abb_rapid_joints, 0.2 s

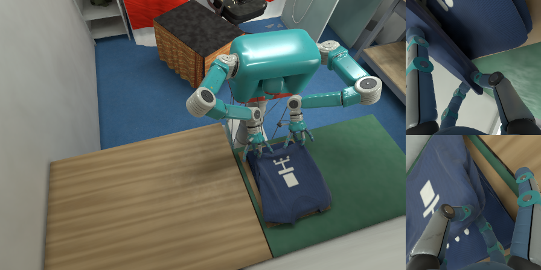R joints 102 57 -111 138 -149 70 115, 453 -176 104, 71 8 -70, -69 -9 -72, 2, tips 0 -7 121, 75 0 122, 0 8 120, -76 0 122. L joints 104 26 -99 124 -129 91 -48, 423 52 103, 71 8 -70, -70 -7 -71, 2, tips 0 3 122, 83 0 119, 0 -12 121, -76 0 121. Torso joints 373. Base. Camera 871 -534 1132, -49 9 -86, 19 98 0
T_ROB_R: MoveAbsJ [102.0,57.4,-111.3,137.6,-149.2,69.7,115.1], vmax, fine, tool0;
T_ROB_R: g_MoveTo 1.8;
T_ROB_R: Set_thumb [0.0,-7.1,121.4];
T_ROB_R: Set_index [75.2,0.0,122.0];
T_ROB_R: Set_middle [0.0,8.1,120.0];
T_ROB_R: Set_ring [-75.5,0.0,122.0];
T_ROB_L: MoveAbsJ [103.9,26.3,-99.4,123.6,-129.4,91.0,-48.3], vmax, fine, tool0;
T_ROB_L: g_MoveTo 1.8;
T_ROB_L: Set_thumb [0.0,3.4,121.7];
T_ROB_L: Set_index [82.9,0.0,118.9];
T_ROB_L: Set_middle [0.0,-11.8,120.6];
T_ROB_L: Set_ring [-75.5,0.0,121.4];
Set_torso [372.6];
Set_base [0.0,0.0,0.0];

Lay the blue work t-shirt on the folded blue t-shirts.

T_ROB_R: MoveAbsJ [101.6,56.6,-112.5,139.0,-150.3,71.0,116.8], vmax, fine, tool0;
T_ROB_R: g_MoveTo 0.0;
T_ROB_R: Set_thumb [0.0,19.8,97.7];
T_ROB_R: Set_middle [0.0,-26.7,86.2];
T_ROB_R: Set_ring [-75.8,0.0,121.8];
T_ROB_L: MoveAbsJ [103.1,24.8,-99.8,124.3,-129.6,92.2,-46.5], vmax, fine, tool0;
T_ROB_L: g_MoveTo 0.0;
T_ROB_L: Set_thumb [0.0,-24.8,96.6];
T_ROB_L: Set_index [84.4,0.0,117.3];
T_ROB_L: Set_middle [0.0,24.4,87.5];
T_ROB_L: Set_ring [-75.2,0.0,121.6];
Set_base [-0.1,0.0,0.0];
